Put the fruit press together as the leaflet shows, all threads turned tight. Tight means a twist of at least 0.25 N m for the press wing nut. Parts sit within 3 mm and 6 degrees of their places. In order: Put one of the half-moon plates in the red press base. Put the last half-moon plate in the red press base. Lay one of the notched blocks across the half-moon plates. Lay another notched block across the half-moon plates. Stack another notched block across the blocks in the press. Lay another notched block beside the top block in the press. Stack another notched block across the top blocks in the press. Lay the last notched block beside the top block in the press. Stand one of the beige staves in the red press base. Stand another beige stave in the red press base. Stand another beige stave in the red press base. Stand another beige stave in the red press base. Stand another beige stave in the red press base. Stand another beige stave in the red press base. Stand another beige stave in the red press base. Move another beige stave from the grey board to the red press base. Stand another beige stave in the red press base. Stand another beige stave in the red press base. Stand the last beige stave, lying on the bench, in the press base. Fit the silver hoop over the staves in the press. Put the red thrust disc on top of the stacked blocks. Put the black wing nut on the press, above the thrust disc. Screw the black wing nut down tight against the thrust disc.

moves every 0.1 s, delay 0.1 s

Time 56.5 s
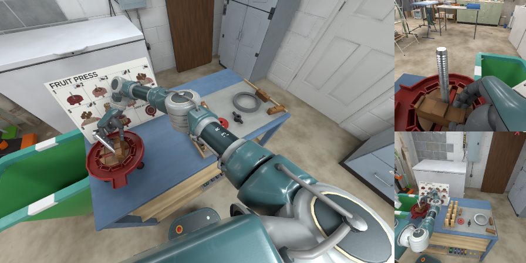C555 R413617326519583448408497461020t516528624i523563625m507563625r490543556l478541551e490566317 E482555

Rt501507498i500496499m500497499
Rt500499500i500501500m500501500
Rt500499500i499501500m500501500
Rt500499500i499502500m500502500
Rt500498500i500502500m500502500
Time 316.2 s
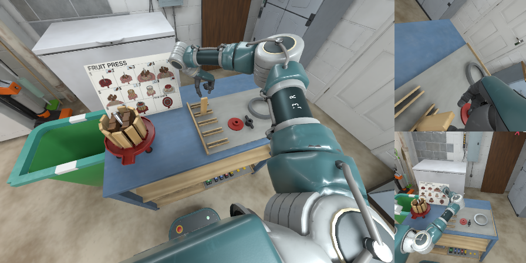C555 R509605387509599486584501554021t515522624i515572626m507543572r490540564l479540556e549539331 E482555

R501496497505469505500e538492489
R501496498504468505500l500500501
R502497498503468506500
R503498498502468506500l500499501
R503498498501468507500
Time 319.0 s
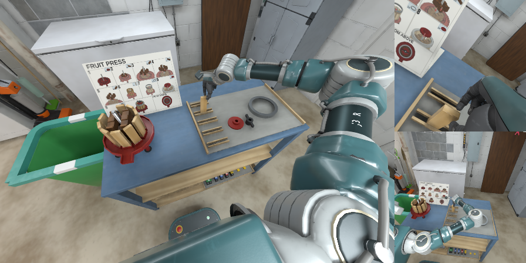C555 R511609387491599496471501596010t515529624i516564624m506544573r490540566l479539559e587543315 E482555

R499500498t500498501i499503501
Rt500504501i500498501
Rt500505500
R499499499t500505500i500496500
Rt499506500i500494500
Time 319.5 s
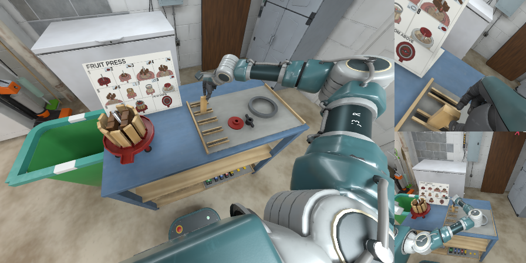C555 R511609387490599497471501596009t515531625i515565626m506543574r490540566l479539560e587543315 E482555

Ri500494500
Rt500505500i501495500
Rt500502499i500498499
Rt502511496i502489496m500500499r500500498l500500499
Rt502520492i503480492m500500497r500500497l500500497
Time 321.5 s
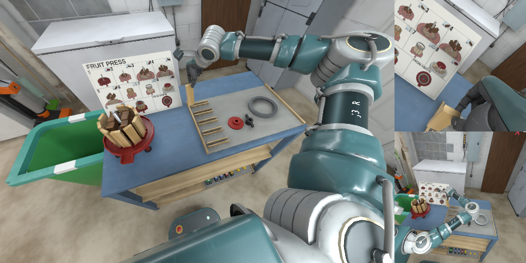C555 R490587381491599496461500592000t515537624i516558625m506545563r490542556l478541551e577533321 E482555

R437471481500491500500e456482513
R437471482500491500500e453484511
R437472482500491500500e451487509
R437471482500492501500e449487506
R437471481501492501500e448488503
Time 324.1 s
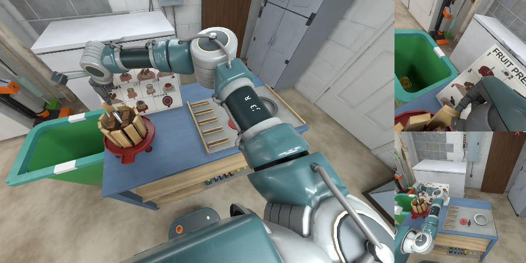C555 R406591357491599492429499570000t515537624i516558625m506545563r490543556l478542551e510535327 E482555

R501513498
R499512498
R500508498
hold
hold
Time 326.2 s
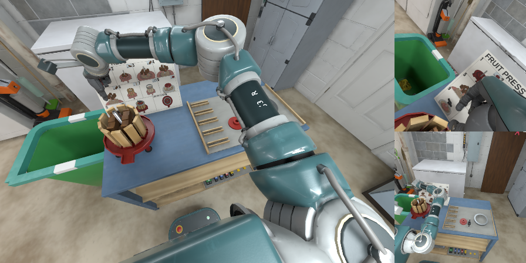C555 R407582356490599492430498571008t515531624i516563626m506545571r490539564l478540556e511530327 E482555

Rt499498501i499502501m500499504
Rt499488502i500514502m499501513r500500504l500499502
Rt499474502i499528501m498515536r499503528l502495515
Rt500464499i503533499m497546547r497529552l499510541
Rt501468497i502528496m498558536r497556550l493545547
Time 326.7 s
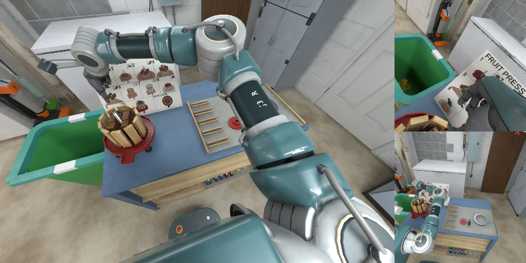C555 R407582356490599492430498571038t514513626i515584628m505549600r490538583l480535568e511530327 E482555

Ri506516497m500546514r498563526l490566527
Ri504506498r500536505l492554503
Rm500508499r500518498l500523495
Rl502507497
Rm500502500l501503498
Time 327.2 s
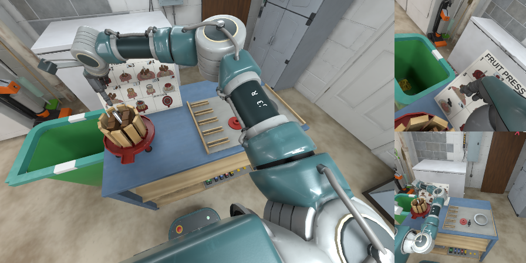C555 R407582356490599492430498571096t515488623i521602625m504605625r487604622l471601604e511530327 E482555

hold
hold
R512497501500497500500t500508501i500499500m500496500r500497500l500497502
R527497503500492499500t500513501i500494500m500491500r500491500l500492504
R548503506499487498500t499515501i500492499m500488500r500488500l500490505
R561510508499483497500t499513500i500494499m500488500r500488500l500490504e557511512
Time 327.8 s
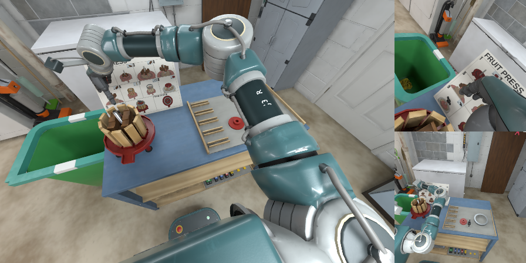C555 R412582357491599492427498568090t516495624i521598627m504602625r487603622l472598605e517530328 E482555

R569515509499481496500t500513500i500492499m500488500r500488500l500490502
R570515509499480496500t500513500i500489500m500488500r500488500l500488501
R570517508499480496500t500513500i500489500m500488500r500488500l500489500
R570516508499480496500t500510500i500488500m500488500r500488500l500491499e554520496
R570516508499480496500t500502500i500490500m500490500r500493500l500497500e551517492
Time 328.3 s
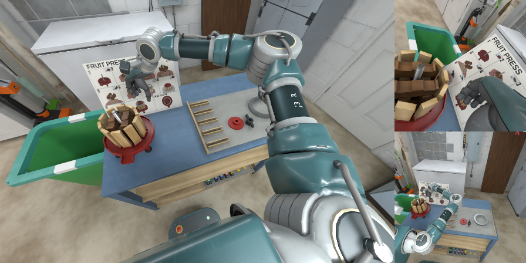C555 R445588361499600490409503541052t515515624i521582625m504583625r487583622l472580610e546538331 E482555

R570515508500480496500t500502500i500495500m500495500r500495500l500498500e544517491
R570516508500479496500m500499500r500497500e542517488
R570517508500479496500t501510498i500496499m500498499e537514487
R570516509501480496500t500499500i500499500m500499500e534511486
R570515508501480496500t501507499i500494499m500497500e531511486
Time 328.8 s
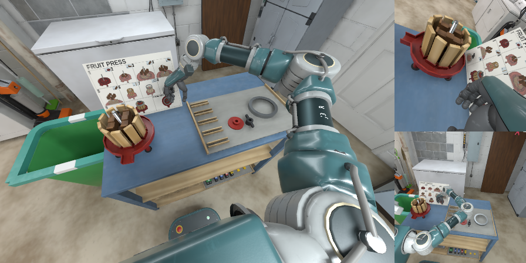C555 R481597365509599492401509507036t515522624i521573625m504574625r487574622l472575609e569546326 E482555

R570515508501480497500t500497501i500501501m500500501e527511486
R570516508501480497500i500501500e524509486
R571516508502480497500e522506486
R570515508502480497500e518506488
R570515508502480497500e516504488
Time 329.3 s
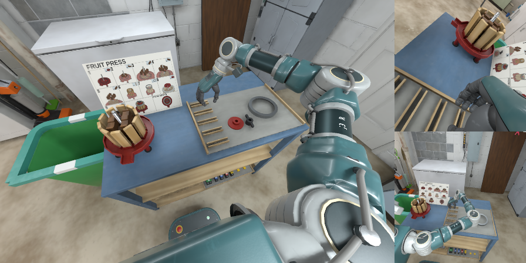C555 R517605370515599500405514473035t515522624i521572625m504572626r487573622l472575609e584551318 E482555

R570516508502480496500e511504492
R571515509503480497500e510504492
R570515508503480497500e508505493
R571515508503481498500e506504495
R570516507503480498500e502503499
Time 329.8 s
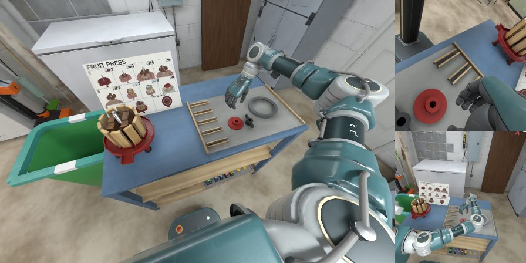C555 R554613375517598510420520443036t515522624i521572625m504572626r487573622l472575609e591553312 E482555

R568518507503481498500
R561521506503482498500
R540526504502488498500
R518528502
R503519500501498499500
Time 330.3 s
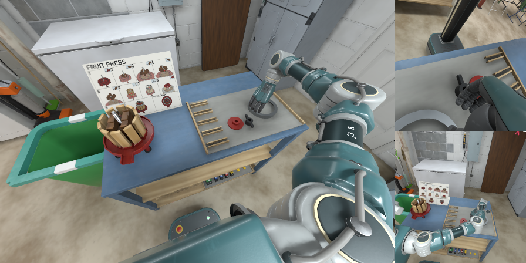C555 R585624379514597520441524423036t515522624i521572625m504572626r487573622l472575609e591556312 E482555

hold
hold
hold
hold
hold
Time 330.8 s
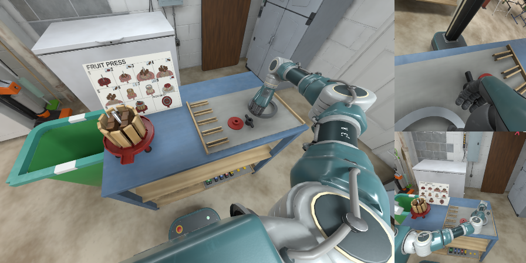C555 R587629379515597521443525422036t515522624i521572625m504572626r487573622l472575609e590558312 E482555

hold
R498499498
hold
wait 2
R500507500
R501516501
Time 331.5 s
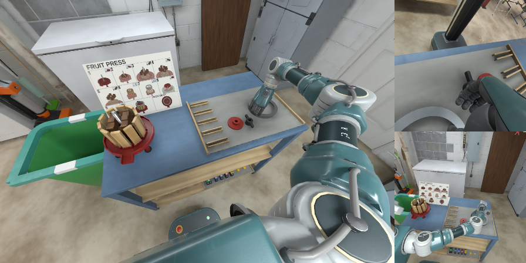C555 R586629379515597521442525422036t515522624i521572625m504572626r487573622l472575609e590558312 E482555

R500520500500501500500
R499517499
R499510498
hold
hold
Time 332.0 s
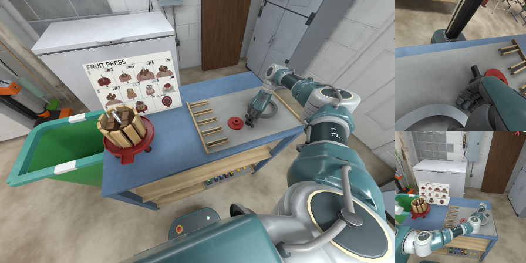C555 R587637380515597520442525423035t515522624i521572625m504572625r487573622l472575609e587562314 E482555

Rt500503500i500499501m500497500r500497500l500497500
Rt500505500i500496501m500495500r500495500l500495500
Rm500495500r500495500l500495500
Rt500504500i500494500m500494500r500495500l500495500
Rt500504500i500493500m500495500r500495500l500495500
Rt499504500i500493500m500494500r500495500l500495500
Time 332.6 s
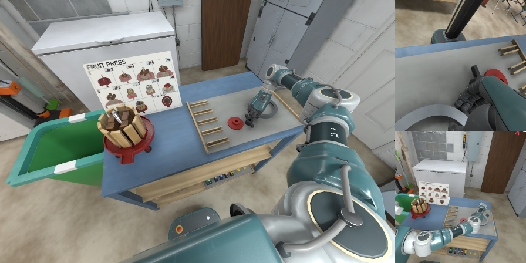C555 R587637380515597520442525423025t516527624i521567626m504566626r487568622l472569609e587562315 E482555

Rt499504500i500494500m500494500r500495500l500494500
Rt500504500i500498500m500494500r500495500l501494500
Rt500504500m500494499r500495500l501494500
Rt500503499i500495499m500498499r500493500l500493500
Rt501512496i500491497m500497498r500493500
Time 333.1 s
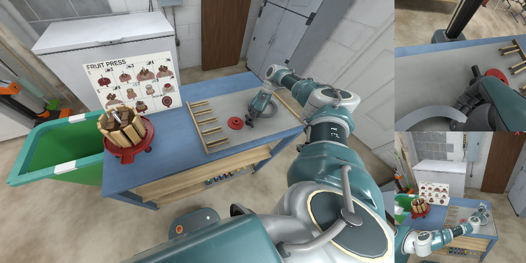C555 R587637380515597520442525423014t515531625i521561626m504559626r487560622l473560609e587562314 E482555

Rt502520493i500488496m500495497
Rt502522491i500487495m500494497
Rt502522491m500493497r501496498
Rt502522492r501495498l500499500
hold
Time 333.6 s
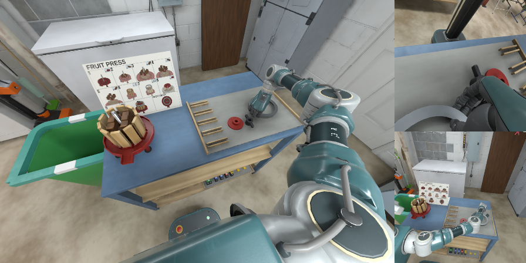C555 R587637380515597520442525423010t516533624i522558625m504558625r487554622l472555609e587562314 E482555

Rr501497499
hold
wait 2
R500497498
hold
hold
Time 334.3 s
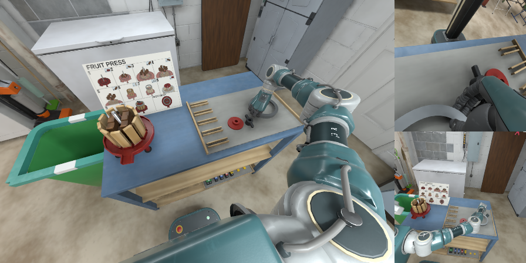C555 R587637380515597520442525423010t516533624i522558625m503558625r488554622l472554609e587562314 E482555

hold
R499486498
R496472498501501499500t500522492m501495498
R483462496501507499500e511483495
R467462494501514499500e512482492
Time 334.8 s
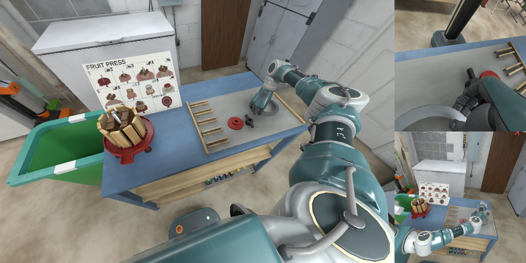C555 R586630379516597520441526423011t516532624i522558625m504558625r488553622l472554609e588560313 E482555

R449467492501522499500e510486493
R438473492501527499500e506492495
R432477491501530499500e503493498
R432478491501531499500
R432478491501531499500
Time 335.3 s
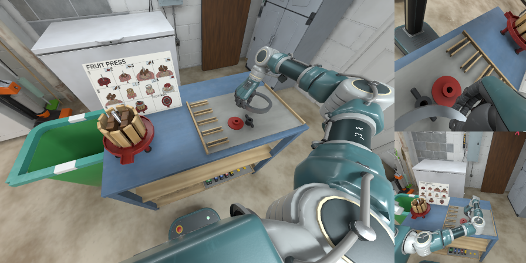C555 R558615376524596512415527455011t516532624i522558625m504558625r488553622l472554609e593552310 E482555

R431478491501530499500
R432478491501530499500t499524491i498488496e487491512
R432477491501531499500e483489514
R433478491501531499500e479489516
R433479491500530499500e474488518
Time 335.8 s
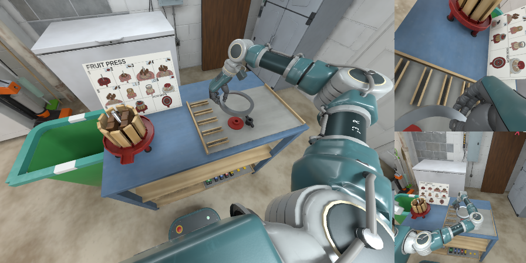C555 R524605372529596499404529505011t516532624i521559626m504558625r488553622l472554609e589549314 E482555

R433478492500530499500
R432477492500531499500
R433478491500531499500
R433477490500531499500e452480519
R434477491500531499500
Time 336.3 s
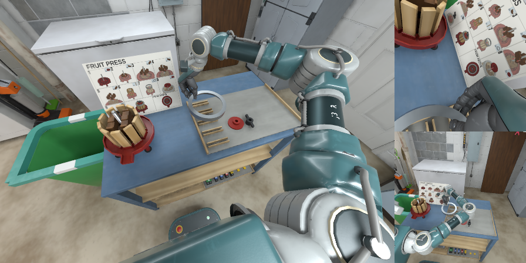C555 R490594368525596483420530552012t516532624i521559626m504558625r488553622l472554609e572542324 E482555

R434477491500531499500
R434478491500530499500
R434478491500530499500e434481505
R434478490500530499500e430481499
R434478490500531500500e427483493
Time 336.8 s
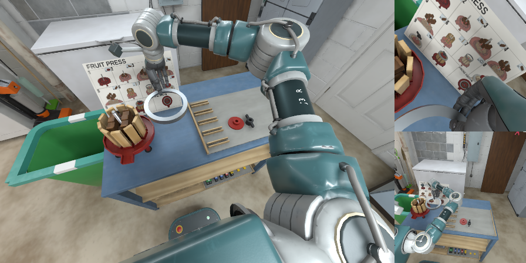C555 R456583364514595472458531586012t516532624i521559626m504559625r488553622l472554609e543532331 E482555

R434479490499531500500e424487486
R436484490499530500500
R444502491500525500500
R456522492500520500500e444526484
R475533495500512500500e467531492
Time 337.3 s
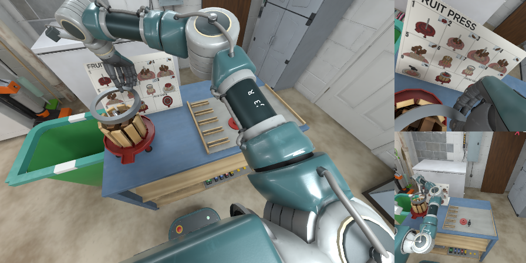C555 R425579361499595468504532595012t516532624i520559626m504559625r488553622l472554609e506527324 E482555

R490531497499506500500e486530498
R500518499
hold
hold
hold
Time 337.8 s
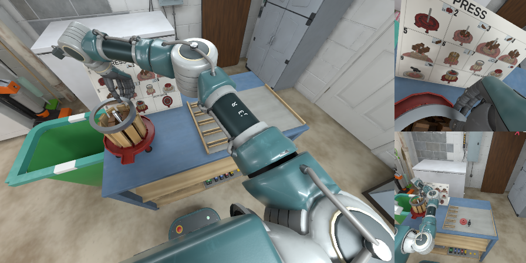C555 R420589360496595468512532594012t515532624i520559626m504559625r488553622l472554609e498538322 E482555

hold
hold
R501499499
R502500499
Rt499523491
hold
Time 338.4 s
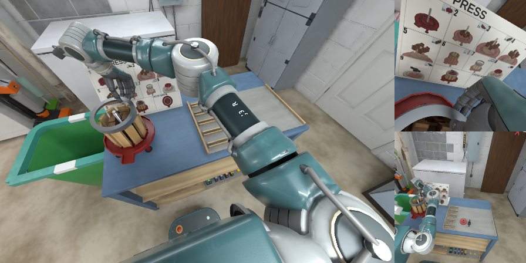C555 R420589360496595468512532594012t515532624i520559626m504559625r488553622l472554609e498538323 E482555

hold
R502505500495500501500
R503510501491500501500
R503514502492500500500
R502513500496500500500
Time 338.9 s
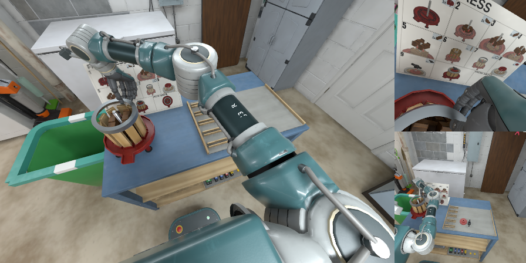C555 R421592361495592461512539591012t515532624i520559626m504559626r488554622l472554609e498540323 E482555

R501514498
R501514498
R501509499
hold
R500500498
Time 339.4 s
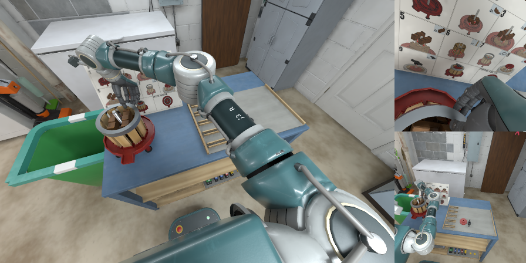C555 R422599361496592460512540591012t515532624i520559626m504559625r488553622l472554609e498544323 E482555

hold
R500501498t499518494i500490497m500496499r500498499
Rt499506498i500497499m500499499r500499500
R501500499t500499500i500501500m500501500r500501500l500501500
Rt500499500i500502500m500502500r500502500l500502500
R500498499t500499500i500502500m500503500r500503500l500503500
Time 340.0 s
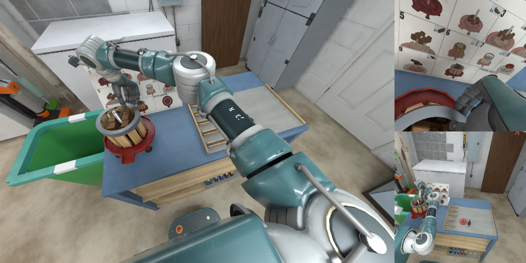C555 R421599361496591460512540591014t515530625i521559626m504559625r488553622l472554609e497544323 E482555

R500491499t500499500i500503500m500503500r500503500l500503500
R500484499t500496499i500507499m500506500r500507500l500507500
R501481498m500506500r500509500l500509500
R501484498t500498500i500504500r500510500l500508500
R500489499l501508500
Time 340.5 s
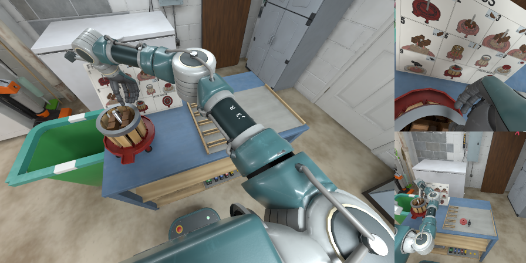C555 R422594361495591459512541590024t515526624i521566625m504565625r488561622l472562609e497542323 E482555

hold
hold
hold
hold
Rt500496501i501506501m500503501r500499500
Rt500485502i501518502m500512502r500488493l501494498
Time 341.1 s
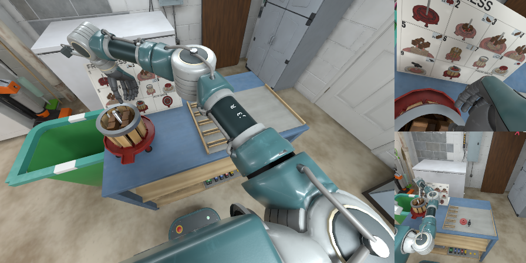C555 R421591361495591459512541590027t515526625i521568626m504567625r488568622l473570609e497541323 E482555

Rt500472501i502527501m501526502r501477476l505477488
Rt500468498i502531498m502532500r502474457l507469469
Rt500476496m502527498r501487458l504478460
Rt500488497r501497471l501492468
Rl500500481
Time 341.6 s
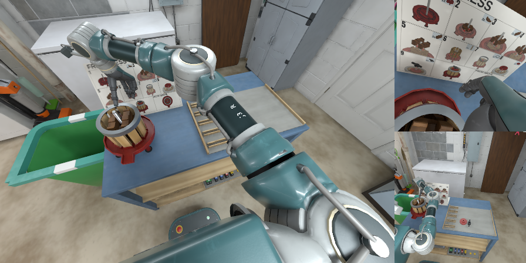C555 R421591361496591459512541590096t515490624i523604625m506604626r490540574l479538573e497541323 E482555

Rr500500495
R502499498501499500500t500502501i500493501m500497500l501500496
R512498499501494500500t500508501i500488501m500491500
R525497500502488500500t500512501i500485501m500488500l500500499e532494514
R543503501504480500500t500513501i500488500m500488500e554497521
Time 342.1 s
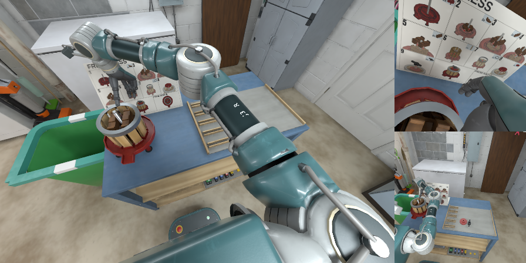C555 R425591361498592460507540591091t515492624i523595625m506600625r490540566l479539560e500541324 E482555

R557510501505473500500i500488500m500488500e570503522
R565516501505469501500i500495500m500488500e580510518
R567516501505468502500t500503498i500496500m500494500e582512510
R566517500505468503500t500508499m500495500e580512502
R566517500504467503500t500501500i500497500m500498500
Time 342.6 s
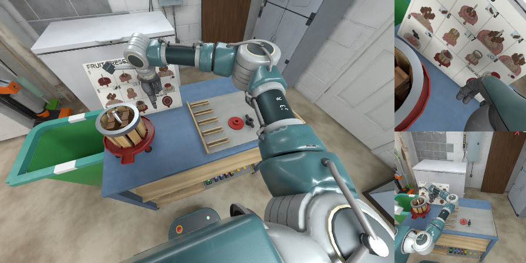C555 R455597362513595473461530587064t515505625i523583625m506584625r490540566l478539560e535542332 E482555

R566516500504467503500t500508500i500494500m500493499r500500498l501501498
R567516500504468504500t500504500i500499500m500499500r500500499l501500500
R567516500503468505500t500507500i500498500m500498500l501500500
R567517500503468505500t500501500i500503500m500502500r500500501l500500501e562513470
R567517501502467506500
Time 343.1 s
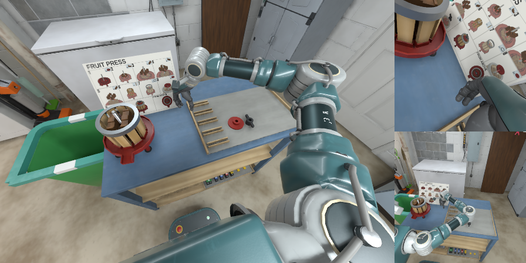C555 R489606363517598489418520554051t515513624i523579625m506580625r490540565l479539559e573550324 E482555

R567517501501467506500
R568516502501467506500
R568516502501467506500
R568517502500467506500
R568517502499468506500e512505487
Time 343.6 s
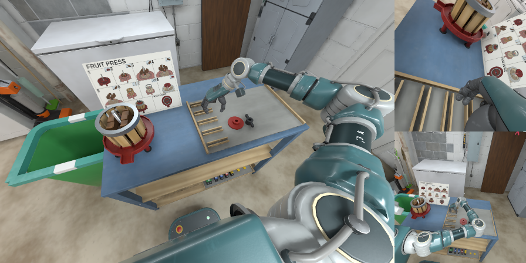C555 R524614365509600500400509500054t515513625i523581625m506581625r490540566l479539560e595556308 E482555

R566518503498468506500e503503496
R560519503498471505500e496507503
R541523501498479503500e492509507
R521525499499488501500e492511506
R506517499e494508504
